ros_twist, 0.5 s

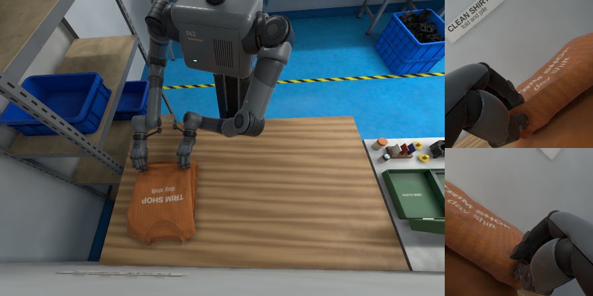R 514 -253 79, 51 19 -84, 79 28 55, 0, tips 12 45 120, 24 56 125, 6 61 127, -13 50 121. L 439 -76 81, 54 10 -84, -82 -17 -55, 0, tips 19 -45 120, 25 -62 125, 6 -61 125, -13 -54 121. Base. Camera 723 300 957, -43 -23 -87, -34 94 -8

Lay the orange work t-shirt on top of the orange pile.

right_twist: {linear: {x: -0.027, y: -0.009, z: -0.012}, angular: {x: -0.11, y: 0.29, z: -0.01}}
right_gripper: {position: 0.000}
right_thumb: {thumb_x: 0.000, thumb_y: 0.000, thumb_z: 0.000}
right_index: {index_x: 0.000, index_y: 0.000, index_z: 0.000}
right_middle: {middle_x: 0.000, middle_y: 0.000, middle_z: 0.000}
right_ring: {ring_x: 0.000, ring_y: 0.000, ring_z: 0.000}
left_twist: {linear: {x: -0.024, y: -0.007, z: -0.012}, angular: {x: -0.05, y: 0.31, z: -0.01}}
left_gripper: {position: 0.000}
left_thumb: {thumb_x: 0.000, thumb_y: 0.000, thumb_z: 0.000}
left_index: {index_x: 0.000, index_y: 0.000, index_z: 0.000}
left_middle: {middle_x: 0.000, middle_y: 0.000, middle_z: 0.000}
left_ring: {ring_x: 0.000, ring_y: 0.000, ring_z: 0.000}
cmd_vel: {linear: {x: 0.000, y: 0.000}, angular: {z: 0.000}}
